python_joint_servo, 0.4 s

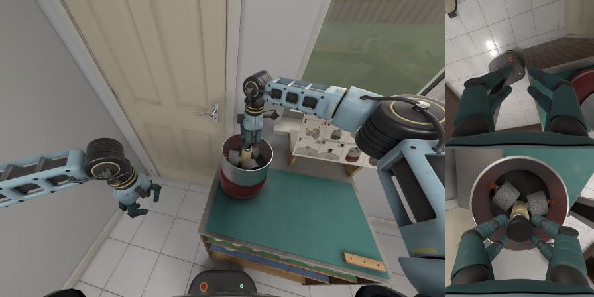R joints 101 22 -103 71 -78 85 43, 560 -108 1133, 0 -1 -100, -100 -9 0, 36, tips 19 -26 130, 19 26 131, -19 26 131, -19 -26 131. L joints 96 76 -103 138 -95 84 32, 335 242 1080, 0 0 -100, 86 -51 1, 26, tips 18 21 131, 19 -21 131, -19 -21 131, -19 21 131. Torso joints 843. Base. Camera 134 0 1543, 68 -1 -73, -1 -100 0
right.servo_j([1.759, 0.381, -1.795, 1.238, -1.359, 1.488, 0.742])
right.gripper.move(0.036)
right.move_thumb(0.019, -0.026, 0.130)
right.move_index(0.019, 0.026, 0.131)
right.move_middle(-0.019, 0.026, 0.131)
right.move_ring(-0.019, -0.026, 0.131)
left.servo_j([1.677, 1.326, -1.799, 2.406, -1.652, 1.462, 0.552])
left.gripper.move(0.026)
left.move_thumb(0.018, 0.021, 0.131)
left.move_index(0.019, -0.021, 0.131)
left.move_middle(-0.019, -0.021, 0.131)
left.move_ring(-0.019, 0.021, 0.131)
torso.move(0.843)
base.move(0.000, 0.000, 0.000)

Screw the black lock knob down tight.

right.servo_j([1.739, 0.387, -1.762, 1.243, -1.389, 1.502, -0.296])
right.move_thumb(0.018, -0.026, 0.132)
left.move_middle(-0.019, -0.022, 0.131)
left.move_ring(-0.019, 0.022, 0.131)
